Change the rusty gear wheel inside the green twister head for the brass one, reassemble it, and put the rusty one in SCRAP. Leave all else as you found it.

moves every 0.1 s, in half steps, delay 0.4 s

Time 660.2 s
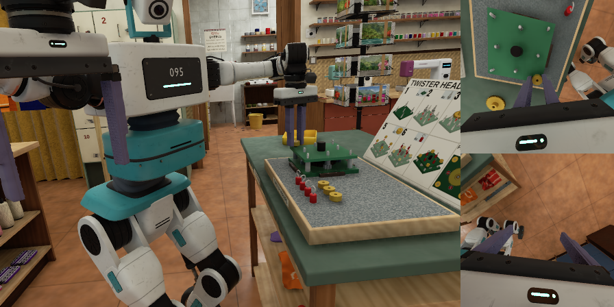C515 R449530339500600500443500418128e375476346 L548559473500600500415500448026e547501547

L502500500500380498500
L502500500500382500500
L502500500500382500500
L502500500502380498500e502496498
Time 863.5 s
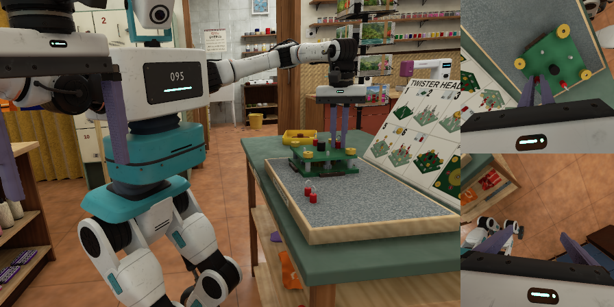C515 R449530339500600500443500418128e376477346 L577559460500600500407500538014e553490531

hold
hold
L500484500
L498462498
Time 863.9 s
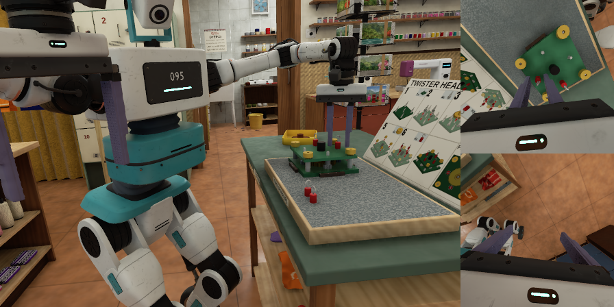C515 R449530339500600500443500418128e376477346 L577558460500600500407500538035e553490531

L490440486
L478434469
L460458442
L445488419e507476436
L439504408e507478426
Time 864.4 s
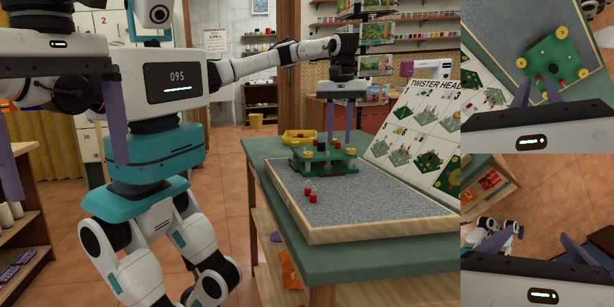C515 R449530339500600500443500418128e376477346 L577554460500600500407500538035e552489531

L437504406e505486422
L437506408e501490421
L437506408e494486416
L437506408
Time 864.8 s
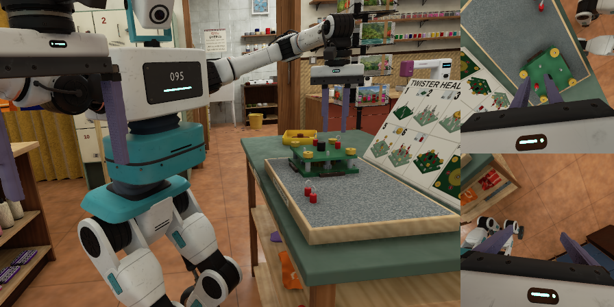C515 R449530339500600500443500418128e376477346 L569545448500600500407500538035e553483521

L438510410
L449536424
L462560442
L480562469
